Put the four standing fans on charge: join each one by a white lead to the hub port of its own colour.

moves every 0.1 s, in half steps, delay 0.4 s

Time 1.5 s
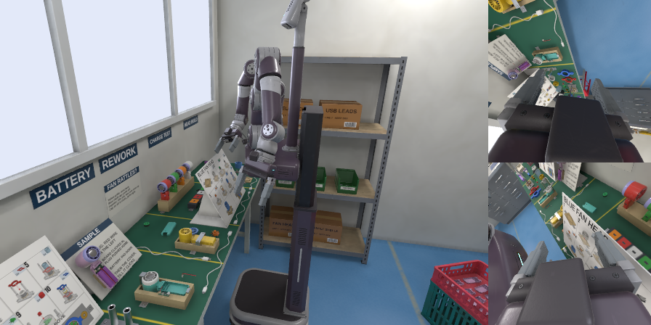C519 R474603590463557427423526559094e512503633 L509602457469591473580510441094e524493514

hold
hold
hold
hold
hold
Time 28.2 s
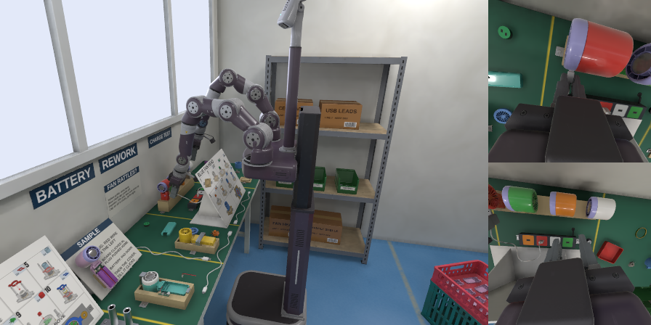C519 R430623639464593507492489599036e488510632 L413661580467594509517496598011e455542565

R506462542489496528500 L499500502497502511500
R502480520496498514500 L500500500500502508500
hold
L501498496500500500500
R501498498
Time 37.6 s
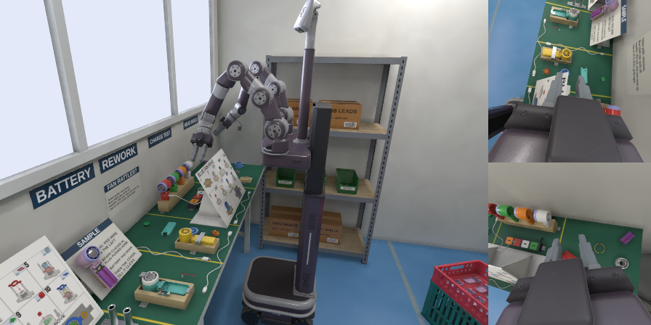C519 R457605700429570489485500599036e526503690 L453603559486572432402500521028e499504589

hold
hold
hold
hold
hold
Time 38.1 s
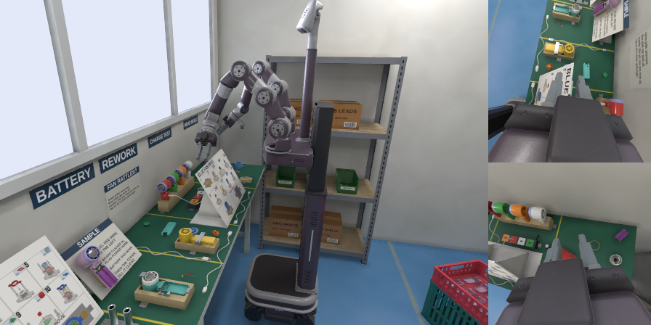C519 R459605702429570490485500599036e528503694 L455603560486572432402501521028e501504592

hold
hold
hold
L519518492495502497500
L537542483490504495500
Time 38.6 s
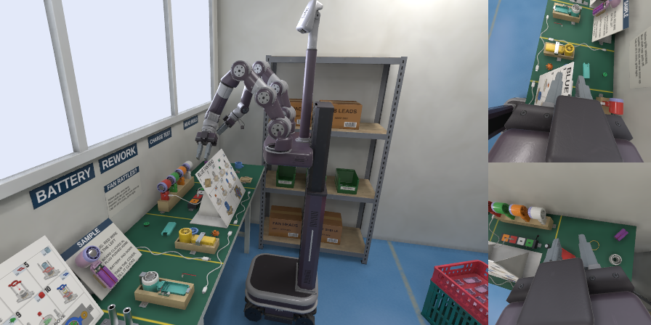C519 R459605703429570490485500599036e528503694 L455603561486572432402500521028e501504592

L555568475487506491500
L572586468486506489500
L580594468490504493500
L579596471494504495500
L577600478498502499500
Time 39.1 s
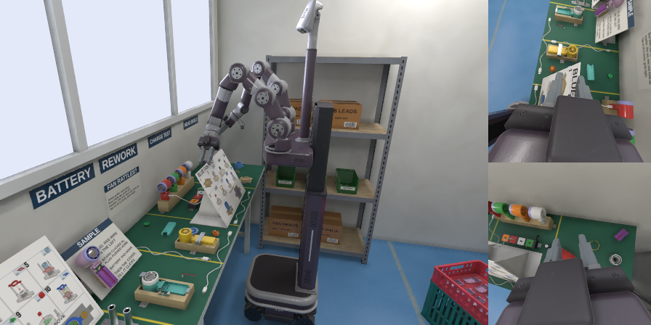C519 R459605703429570490485500599036e528503694 L462612558487568428403506523028e496509594

L574604482502498501500
L567610487506496505500
L560614491510496505500
L551620496512496507500
L539618499515494508500
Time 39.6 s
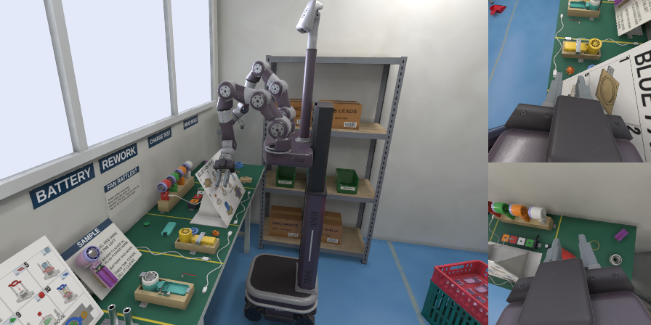C519 R459605703429570490485500599036e528503694 L482639551488564424404511525028e483533598

L525598501513494509500
L513570502510496507500
L507536502507498504500
L502510501
hold
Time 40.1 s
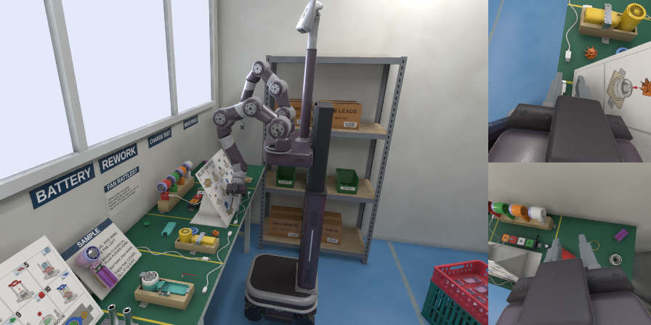C519 R459605703429570490485500599036e528503694 L494671550487570430402502520028e479565598

hold
hold
L503502497
L505506494
L505510494
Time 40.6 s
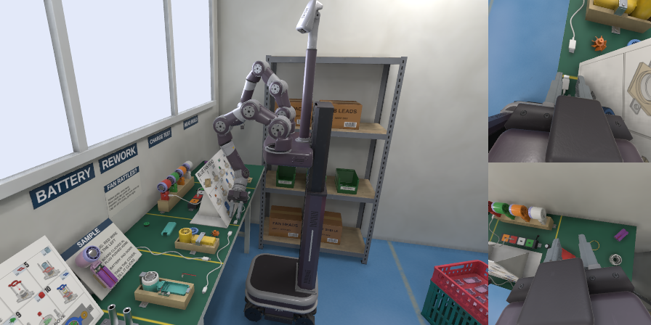C519 R459605703429570490485500599036e528503694 L494674551487572432402500520028e479569597

L505510494
L505508496502502501500
L505508496
L503508497
L504510499
